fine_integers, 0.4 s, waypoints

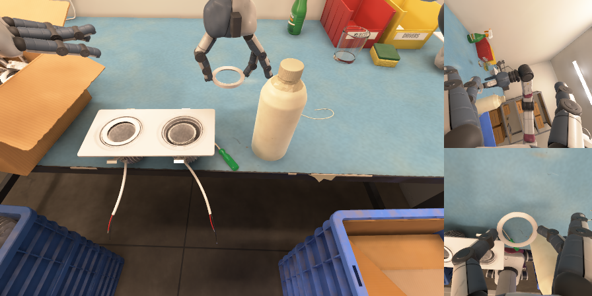R 722 2 886, 0 -1 -100, 21 -98 1, 68, tips 0 -45 145, 23 92 138, 0 41 147, -23 84 142. L 664 254 1051, 57 -80 20, -34 -1 94, 126, tips 0 76 145, 23 -100 131, 0 -74 147, -23 -100 132. Camera 308 3 1157, 60 2 -80, 3 -100 0
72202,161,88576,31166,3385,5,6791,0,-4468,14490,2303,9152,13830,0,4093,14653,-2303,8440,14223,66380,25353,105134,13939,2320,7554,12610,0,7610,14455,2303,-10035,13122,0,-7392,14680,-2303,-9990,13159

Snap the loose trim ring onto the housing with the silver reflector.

63024,7487,88973,31195,3400,20,5288,0,-3809,14414,2303,9177,13845,0,3192,14556,-2303,8404,14243,66367,25328,105149,13945,2319,7553,12610,0,7595,14463,2303,-10383,12780,0,-7382,14687,-2303,-10398,12752
